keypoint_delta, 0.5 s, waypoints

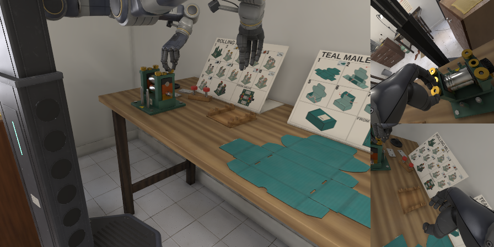R 184 165 833, 0 100 0, 27 0 96, 44, tips 15 17 124, 22 76 126, 4 76 126, -13 76 121, -27 78 109. L -60 232 1092, 0 100 -1, 65 1 76, 18, tips 16 -29 124, 24 -62 126, 6 -62 125, -10 -43 56, -22 -42 51. Base. Camera 411, 0 41 91, 100 0 0

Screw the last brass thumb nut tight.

R500500500t500500500i500501500m500500500l500500500 L500496499501499506500500496t500501500i500498500m500498500r500501500l500500500 B500500500
